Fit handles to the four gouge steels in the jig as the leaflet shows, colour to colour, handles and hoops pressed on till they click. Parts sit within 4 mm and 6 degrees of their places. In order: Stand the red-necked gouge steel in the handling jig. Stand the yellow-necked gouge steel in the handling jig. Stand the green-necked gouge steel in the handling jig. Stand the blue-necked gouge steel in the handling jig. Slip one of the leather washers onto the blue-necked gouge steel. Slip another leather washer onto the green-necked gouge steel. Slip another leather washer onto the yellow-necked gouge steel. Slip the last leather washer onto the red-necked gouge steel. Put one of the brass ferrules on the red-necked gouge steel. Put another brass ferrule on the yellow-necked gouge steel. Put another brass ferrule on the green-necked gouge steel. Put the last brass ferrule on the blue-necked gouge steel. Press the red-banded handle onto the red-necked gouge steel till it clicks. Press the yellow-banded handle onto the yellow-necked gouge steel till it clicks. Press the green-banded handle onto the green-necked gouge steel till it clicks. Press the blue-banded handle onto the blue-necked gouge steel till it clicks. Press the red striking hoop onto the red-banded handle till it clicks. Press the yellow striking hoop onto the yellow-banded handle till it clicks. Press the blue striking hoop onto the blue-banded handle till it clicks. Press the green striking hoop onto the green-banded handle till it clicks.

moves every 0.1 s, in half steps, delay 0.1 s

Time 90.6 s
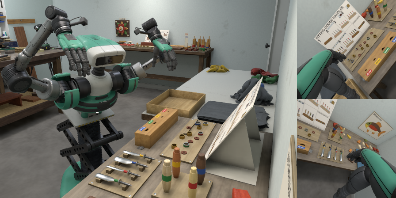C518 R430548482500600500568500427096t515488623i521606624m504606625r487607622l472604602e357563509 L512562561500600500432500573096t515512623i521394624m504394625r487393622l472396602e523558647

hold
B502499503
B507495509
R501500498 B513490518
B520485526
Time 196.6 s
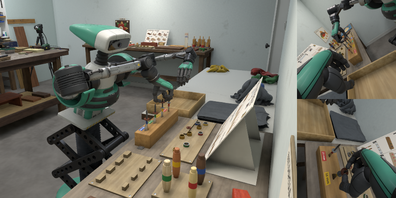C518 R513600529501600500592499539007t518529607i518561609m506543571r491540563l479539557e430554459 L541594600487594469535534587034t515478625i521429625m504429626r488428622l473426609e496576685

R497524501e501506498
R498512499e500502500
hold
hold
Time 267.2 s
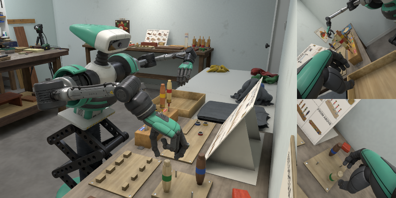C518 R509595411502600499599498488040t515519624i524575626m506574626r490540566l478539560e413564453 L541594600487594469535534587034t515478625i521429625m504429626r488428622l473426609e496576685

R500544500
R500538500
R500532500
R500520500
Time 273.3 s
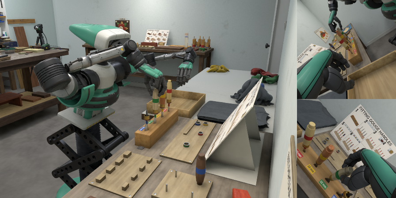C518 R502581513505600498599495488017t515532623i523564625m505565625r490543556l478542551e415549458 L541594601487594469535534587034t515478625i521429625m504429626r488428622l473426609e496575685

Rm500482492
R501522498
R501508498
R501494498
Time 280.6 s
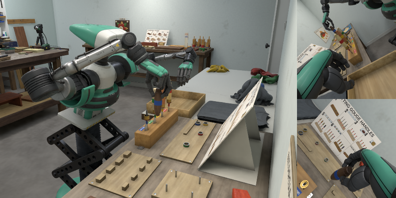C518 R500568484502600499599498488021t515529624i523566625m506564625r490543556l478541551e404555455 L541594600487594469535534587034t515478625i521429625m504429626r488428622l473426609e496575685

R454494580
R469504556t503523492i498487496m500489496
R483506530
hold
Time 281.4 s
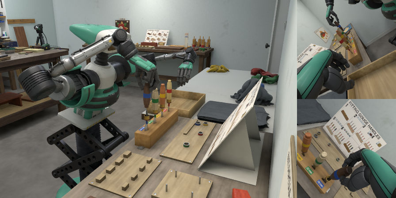C518 R494569494501600500599499488021t515529624i523566625m506564625r490543556l478541551e402554455 L541594600487594469535534587034t515478625i521429625m504429626r488428622l473426609e496575685

R496512500496500494500t502522493i499488496m499490496
R496520500496500494500e483508499
R498528499e486510498
R500532500t502520493m500491496e492510499
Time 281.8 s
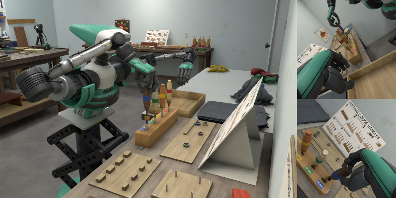C518 R493573494504600498599496488020t515529624i524566625m506564625r490543556l478541551e400556455 L541594600487594469535534587034t515478625i521429625m504429626r488428622l473426609e496576685

R500534500
R500526500i498489497
R500518500
R500510500
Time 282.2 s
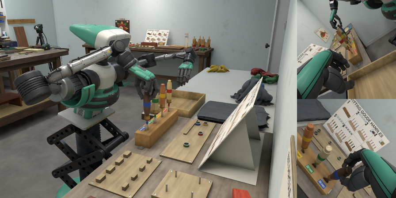C518 R493579494504600498599496488021t515529624i524566625m506564625r490543556l478541551e399559454 L541594600487594469535534587034t515478625i521429625m504429626r488428622l473426609e496575685

hold
hold
hold
Rt503521493i498488496
Rt504532486i497482493m500485493
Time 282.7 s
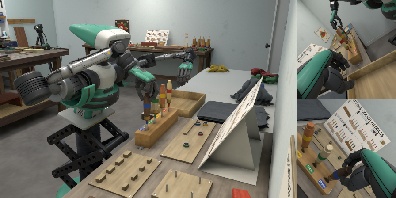C518 R493579494504600498599496488021t515529624i524566625m506564625r490543556l478541551e398559454 L541594600487594469535534587034t515478625i521429625m504429626r488428622l473426609e496575685

Rt504534485i497481493m500484493
R499504502t505536483i497479492m499482492
R497514501m499482492
R498520499t505536484
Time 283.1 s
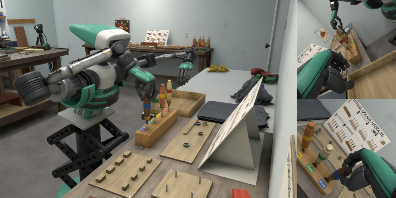C518 R493580494505600498599495488019t515530623i525565625m505564625r490543556l478541551e398559454 L541594600487594469535534587034t515478625i521429625m504429626r488428622l473426609e496575685

R498526499
R500528500t504534485
Rt504533485i496482494
R501516498
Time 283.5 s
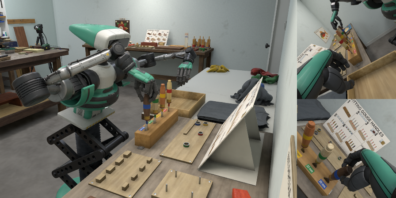C518 R493581494506600497599494488019t515530623i525565625m506564625r490543556l478541551e398560454 L541594601487594469535534587034t515478625i521429625m504429626r488428622l473426609e496575685

R501502498
R500488500
R500476500t504532486m500483492
R499476502
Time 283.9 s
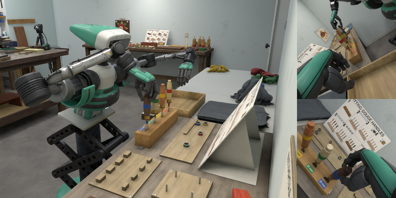C518 R494578494504600498599496488020t515530623i525566625m506564625r490543556l478541551e399559454 L541594600487594469535534587034t515478625i521429625m504429626r488428622l473426609e496576685

Rt504531487i497483494m499483493
R500496500m499484493
Rt503530488i497483495
Rt503529488i497484495
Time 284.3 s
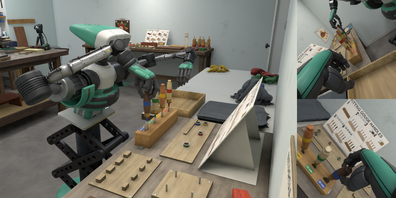C518 R494577494504600498599496488020t515530624i525565625m506564625r490543556l478541551e399558454 L541594600487594469535534587034t515478625i521429625m504429626r488428622l473426609e496575685

hold
R497506501t501515496i498492498m500492497
R497518501t500501500i500500499m499500500
R497520501t500499500i500501500m500501500
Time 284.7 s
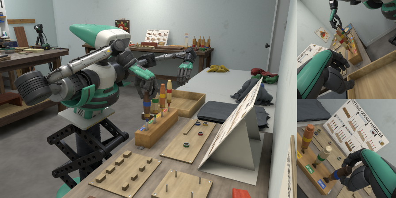C518 R493579494504600498599496488022t515528624i525566625m506564625r490543556l478541551e399559454 L541594600487594469535534587034t515478625i521429625m504429626r488428622l473426609e496575685

Ri500502500m500502500
R500502500t500499499i500502500m500502500
R500500500t500498500i500503500m500503500
R500486500t500494500i499505500m500505500r500499504l500500502
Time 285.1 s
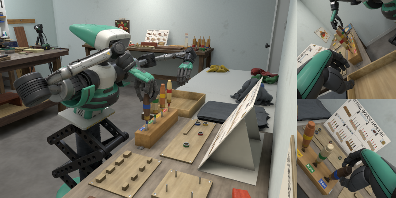C518 R493580494504600498599496488026t515527624i525569625m506567625r490543556l478541551e398560454 L541594600487594469535534587034t515478625i521429625m504429626r488428622l473426609e496575685

R500460500i499503500l500499503
R504440500500498500500i499501500r500498507l501498506e514470508
R514432504t500499501l500499504
R538452508500492500500m501500500r500500503l500500503
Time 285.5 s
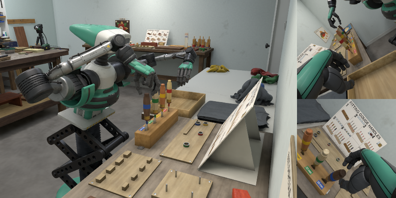C518 R494569494504600498599496489035t515522624i524571625m506572625r490541563l479540556e401554455 L541594600487594469535534587034t515478625i521429625m504429626r488428622l473426609e496576685

R570490515500484500500r500500502l500500502
R592530518499476502500r500500502
R600554522499470502500l500500502
R597566523500468500500r500499501e571506507
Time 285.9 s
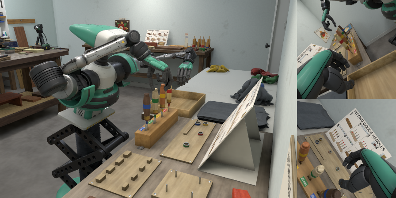C518 R512572498503600498600498505035t515522625i524571625m507571625r490541565l478540558e416551457 L541594600487594469535533587034t515478625i521429625m504429626r488428622l473426609e496576685

R593572521503468499500l501500501e570508511
R592576520503468499500e573518512
R590580519500468500500
R587584520500468500500l500499500
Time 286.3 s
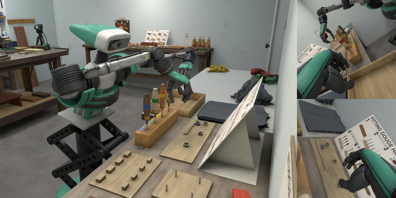C518 R534590503501600499595499531035t515522625i524571625m507571625r490540566l479540559e432554460 L541594600487594469535533587034t515478625i521429625m504429626r488428622l473426609e496575685

R583588519500468500500
R578590516501470498500
R572590516501472498500
R557582514501476498500e557544529
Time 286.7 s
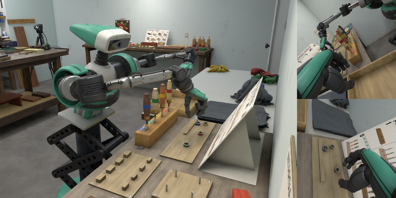C518 R549606506501600500587499549035t515522625i524571625m507571625r490540566l479539559e449565466 L541594600487594469535533587034t515478625i521429625m504429626r488428622l473426609e496575685

R537568510500486500500e536532522
R520546504e517520512
R506520501501498498500
hold
